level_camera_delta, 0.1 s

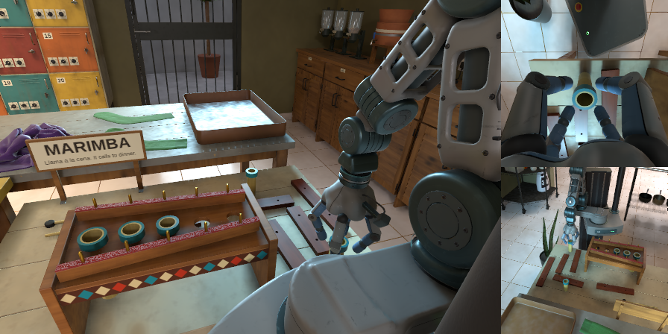R 214 470 496, 0 100 0, -88 0 47, 58, tips 0 -39 158, 38 0 157, 0 38 157, -39 0 158. Base. Camera 1302, 1 49 87, 100 -2 0

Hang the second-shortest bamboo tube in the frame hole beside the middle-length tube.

R500500500500500500478t500512500i489500500m500489500r512500500 B500500500
